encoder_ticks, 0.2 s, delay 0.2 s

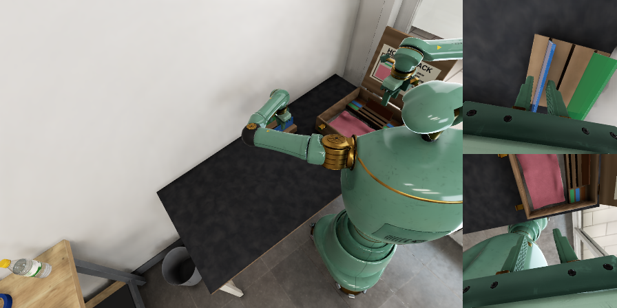R joints 129 7 -86 100 -94 112 13, 331 37 393, 0 -1 -100, 71 -70 1, 44. L joints 71 79 -78 101 111 -93 5, 414 459 102, -1 -1 -100, 71 70 -2, 23. Torso joints 332. Base. Camera -445 364 1203, 50 25 -83, 18 -97 -19
3517,2128,1067,3190,976,3322,2194,44,2858,2946,1155,3199,3309,994,2100,23,332,0,0,2048

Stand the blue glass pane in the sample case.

3517,2128,1068,3190,976,3322,2194,44,2856,2947,1156,3201,3307,996,2098,0,332,0,0,2048
